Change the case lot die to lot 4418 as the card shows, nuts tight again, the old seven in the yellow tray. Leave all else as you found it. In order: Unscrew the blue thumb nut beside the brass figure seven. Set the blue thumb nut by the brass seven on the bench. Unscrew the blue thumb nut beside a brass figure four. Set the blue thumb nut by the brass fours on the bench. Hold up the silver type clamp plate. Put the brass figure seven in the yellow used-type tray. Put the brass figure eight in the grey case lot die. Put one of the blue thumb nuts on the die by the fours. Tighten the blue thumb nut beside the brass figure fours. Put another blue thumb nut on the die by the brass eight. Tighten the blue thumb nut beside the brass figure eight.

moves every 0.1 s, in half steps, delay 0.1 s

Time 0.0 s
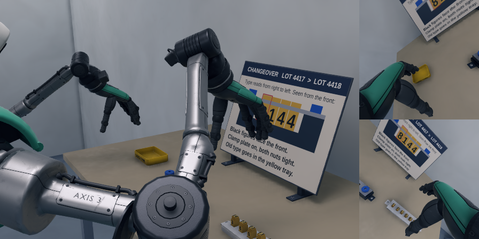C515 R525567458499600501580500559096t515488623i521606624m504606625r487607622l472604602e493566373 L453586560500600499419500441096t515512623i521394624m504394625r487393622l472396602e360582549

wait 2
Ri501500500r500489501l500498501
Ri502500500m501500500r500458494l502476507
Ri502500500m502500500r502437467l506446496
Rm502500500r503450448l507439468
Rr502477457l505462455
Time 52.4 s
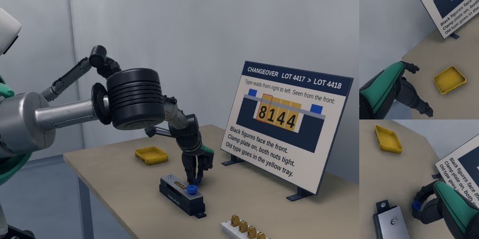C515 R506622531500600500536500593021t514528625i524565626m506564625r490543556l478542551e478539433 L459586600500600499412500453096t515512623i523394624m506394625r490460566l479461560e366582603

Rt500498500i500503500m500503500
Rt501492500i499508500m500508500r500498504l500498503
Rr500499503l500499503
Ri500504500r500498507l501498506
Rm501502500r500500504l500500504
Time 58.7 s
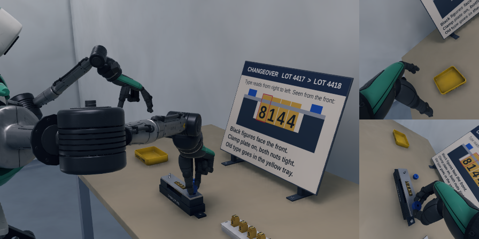C515 R503610495500600499521501598018t514529624i524562626m506563625r490542556l478542551e466544396 L460586600500600500412500453096t515512623i523394624m506394625r490460566l479461560e366582603

R500496502500400500500e534510555
R500496502500386500500
R500496502499378498500e543502596
R500496502499374498500
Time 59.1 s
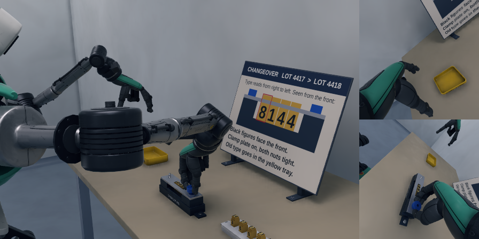C515 R503610495500600500455500589018t515529624i524562626m506562625r490542556l478542551e472547406 L460586600500600500412500453096t515512623i523394624m506394625r490460566l479461560e366582603

R500496500499370498500
R500498500498370500500e524502619
R500498500497370497500
R500498500497372497500e505488600
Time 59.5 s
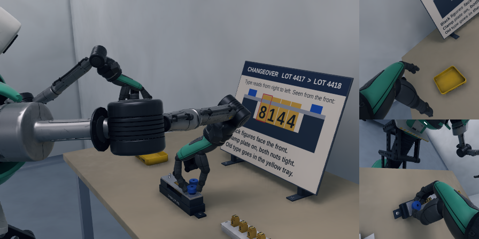C515 R503610495500600501402500522018t516529624i524562626m506562625r490542556l478542551e479548428 L460586600500600500412500453096t515512623i523394624m506394625r490460566l479461560e366582603

R500498500497370497500
R500496500497386497500m500489495l500500499
R500498500497430497500
R500498500497472497500
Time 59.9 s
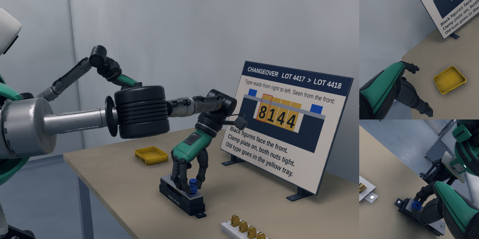C515 R503610495499600501420500441018t517529624i524562626m506561625r490542556l478542551e480547443 L459586600500600500412500453096t515512623i523394624m506394625r490460566l479461560e366582603

hold
hold
R502498500499504498500t499518494i498489497m500493497
R502498499499510498500t500504499i500497499m500498499
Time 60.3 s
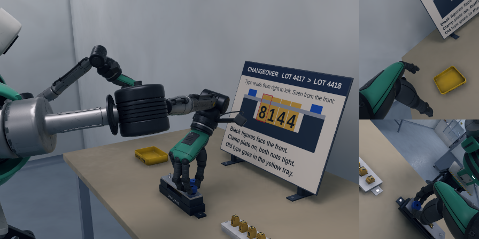C515 R503610495499600501427500431018t517529624i524563626m506561625r490543556l478542551e479546445 L460586600500600500412500453096t515512623i523394624m506394625r490460566l479461560e366582603

R502498499499522498500t500499500i500501500m500501500e500496498
R502498499500540498500t500498500i500501500m500501500
R502498499500574498500i499502500m500501500
R500498498502606500500t500498500i499502500m500501500e505510446
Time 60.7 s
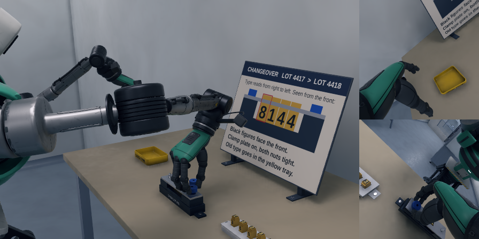C515 R503610495500600500418500442022t516527624i525565626m506564626r490543556l478542551e479546444 L459586600500600499412500453096t515512623i523394624m506394625r490460566l479461560e366582603

R500500498501624502500t500495500i499505499m500505499r500499502l500499501
R500498498501630502500t499497500r500497503l501498505e493502400
R500498498501630502500t499499500i500502499r500498506l501499504
R500498498502630500500r500499504l501498504e473492381
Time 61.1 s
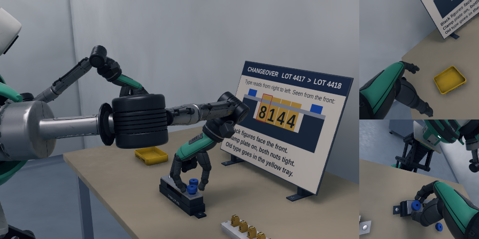C515 R503610495500600500401500517030t516523624i524569625m506568625r490541558l478540552e479548430 L460586600500600499412499453096t515512623i523394624m506394625r490460566l479461560e366582603

R499498498502630500500r500500503l500499504
R499498498504628501500r500500502l500500504
R497500497504618501500r500500502e454492405
R498498500504608501500r500500502l501500502
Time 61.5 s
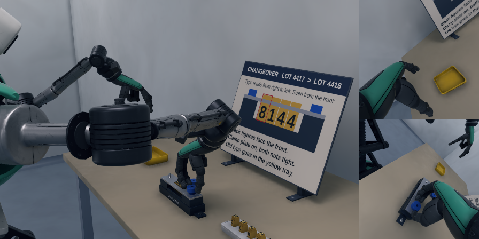C515 R503610495500600499451501587030t515524624i524569625m506569625r490540562l478539558e473547408 L459586600500600499412500453096t515512623i523394624m506394625r490460566l479461560e366582603

R498498501504598501500r500500502
R498498501504590501500r500500502e476486463
R496500501502584500500r500500502
R496500501500582500500e493506488 Le498498501
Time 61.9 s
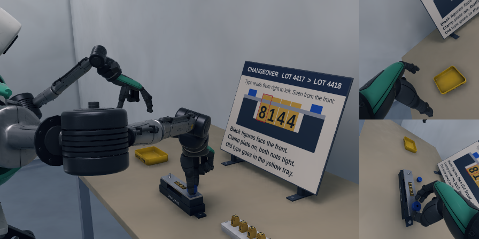C515 R503610495500600500519500598030t515524624i524569625m506569625r490540565l479539560e466544396 L459586600500600499412499453096t515512623i523394624m506394625r490460566l479461560e366582603

R496502501500586500500e500522498
R500500500500590500500
R502500500500598500500
R502498500498610501500
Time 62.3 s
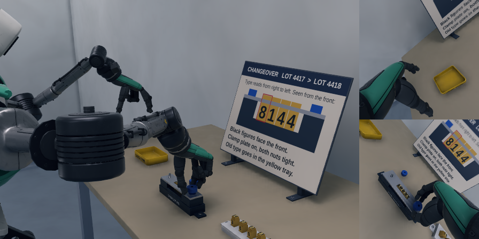C515 R503610495499600500571500571030t515524624i524569625m506569625r490540566l479539560e465546395 L459587600500600499412499453096t515512623i523394624m506394625r490460566l479461560e366582603

R500500500498620501500e546476591
R500500500498626500500
R502500500498628500500
R500504498498630501500e535498623
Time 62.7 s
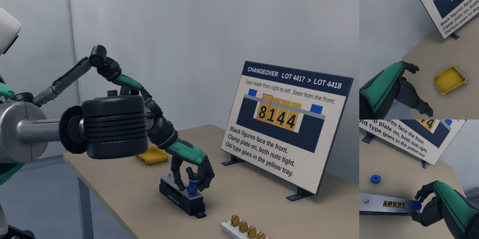C515 R503609495500600501600500498030t515524624i524569625m506570625r490540566l479539560e473543410 L460586600500600500412500453096t515512623i523394624m506394625r490460566l479461560e366581603

R500502500498630501500
R498500500495630503500e511480609
R498500500497630503500e499458602
R500496498498630501500e490450594
